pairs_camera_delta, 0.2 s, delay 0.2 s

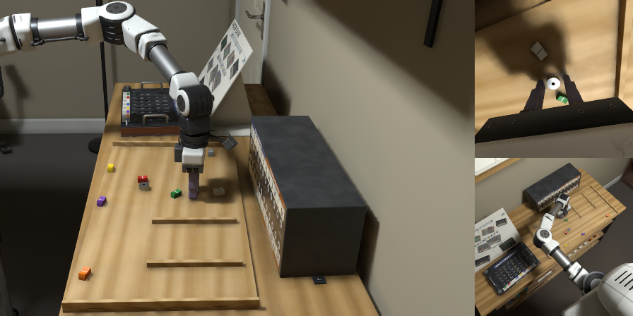R -103 74 1269, -5 89 45, 0 45 -89, 37. Base. Camera 1462, 5 -89 -45

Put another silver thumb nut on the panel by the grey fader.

position x=+0 y=+0 z=+0 grip=-37
